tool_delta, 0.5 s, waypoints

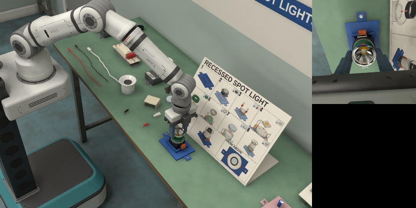R 121 1004 952, 0 100 0, 83 0 56, 49. Camera 1086, 2 67 74, 100 -4 0

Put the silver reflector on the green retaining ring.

R499499502500500501515
